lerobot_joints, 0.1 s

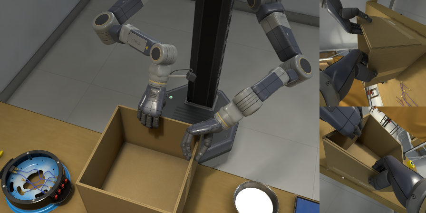R joints 14 76 -74 78 41 -82 59, 604 -17 189, 0 0 -100, 100 1 0, 11, tips 15 34 123, 21 60 124, 4 58 124, -12 60 121, -27 62 109. L joints 35 68 -64 67 83 -52 -88, 695 140 202, 70 0 -71, -1 100 0, 8, tips 14 -34 124, 21 -57 125, 4 -57 125, -13 -57 122, -28 -54 109. Torso joints 537. Camera 1268 240 1158, -59 -22 -78, -34 94 0
{"right_j1.pos": 13.7, "right_j2.pos": 76.3, "right_j3.pos": -74.4, "right_j4.pos": 77.6, "right_j5.pos": 41.0, "right_j6.pos": -82.0, "right_j7.pos": 58.8, "right_grip.pos": 11, "right_thumb_x.pos": 15.0, "right_thumb_y.pos": 33.6, "right_thumb_z.pos": 122.5, "right_index_x.pos": 20.9, "right_index_y.pos": 60.4, "right_index_z.pos": 123.6, "right_middle_x.pos": 4.2, "right_middle_y.pos": 57.8, "right_middle_z.pos": 123.5, "right_ring_x.pos": -12.3, "right_ring_y.pos": 60.0, "right_ring_z.pos": 120.9, "right_little_x.pos": -27.4, "right_little_y.pos": 62.3, "right_little_z.pos": 109.5, "left_j1.pos": 34.7, "left_j2.pos": 67.6, "left_j3.pos": -63.8, "left_j4.pos": 66.6, "left_j5.pos": 82.9, "left_j6.pos": -52.2, "left_j7.pos": -88.2, "left_grip.pos": 9, "left_thumb_x.pos": 14.2, "left_thumb_y.pos": -33.8, "left_thumb_z.pos": 124.1, "left_index_x.pos": 21.0, "left_index_y.pos": -57.1, "left_index_z.pos": 125.3, "left_middle_x.pos": 3.7, "left_middle_y.pos": -57.3, "left_middle_z.pos": 125.2, "left_ring_x.pos": -12.6, "left_ring_y.pos": -56.8, "left_ring_z.pos": 122.1, "left_little_x.pos": -28.0, "left_little_y.pos": -54.0, "left_little_z.pos": 109.2, "t1.pos": 536.6}

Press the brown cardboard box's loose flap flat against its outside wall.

{"right_j1.pos": 13.3, "right_j2.pos": 78.0, "right_j3.pos": -72.8, "right_j4.pos": 78.1, "right_j5.pos": 42.2, "right_j6.pos": -84.2, "right_j7.pos": 58.2, "right_grip.pos": 30, "right_thumb_x.pos": 15.0, "right_thumb_y.pos": 22.6, "right_thumb_z.pos": 123.5, "right_index_x.pos": 20.9, "right_index_y.pos": 71.4, "right_index_z.pos": 124.6, "right_middle_x.pos": 4.1, "right_middle_y.pos": 71.8, "right_middle_z.pos": 124.5, "right_ring_x.pos": -12.3, "right_ring_y.pos": 74.0, "right_ring_z.pos": 120.9, "right_little_x.pos": -28.4, "right_little_y.pos": 75.3, "right_little_z.pos": 109.5, "left_j1.pos": 34.8, "left_j2.pos": 69.3, "left_j3.pos": -62.8, "left_j4.pos": 67.4, "left_j5.pos": 83.1, "left_j6.pos": -53.9, "left_j7.pos": -86.6, "left_grip.pos": 24, "left_thumb_x.pos": 14.2, "left_thumb_y.pos": -24.8, "left_thumb_z.pos": 124.1, "left_index_x.pos": 21.0, "left_index_y.pos": -67.1, "left_index_z.pos": 125.3, "left_middle_x.pos": 3.7, "left_middle_y.pos": -67.3, "left_middle_z.pos": 125.2, "left_ring_x.pos": -12.6, "left_ring_y.pos": -68.8, "left_ring_z.pos": 122.1, "left_little_x.pos": -28.0, "left_little_y.pos": -66.0, "left_little_z.pos": 109.2, "t1.pos": 536.7}
